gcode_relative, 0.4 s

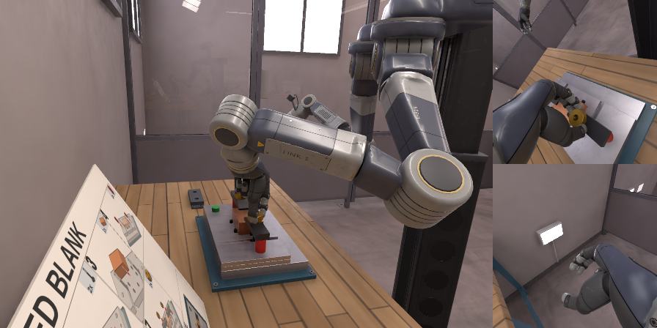R 422 -441 938, 36 50 -79, 82 -58 0, 42, tips 15 18 124, 24 75 125, 6 75 125, -10 40 66, -21 39 59. L 345 306 929, 0 0 -100, 9 100 0, 25, tips 16 -26 124, 24 -65 126, 6 -67 125, -10 -43 56, -22 -42 51. Base. Camera 252 925 1212, 18 -95 -27, -98 -19 3

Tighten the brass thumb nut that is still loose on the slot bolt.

T2 G91 G1 X0.2 Y-0.1 Z-0.6 A-0.2 B0.0 C13.0 S35.0
T2 M100 (thumb) -0.1 10.6 1.2
T2 M100 (index) 0.7 -11.6 0.4
T2 M100 (middle) 0.1 -8.9 0.9
T2 M100 (ring) 0.1 0.5 1.1
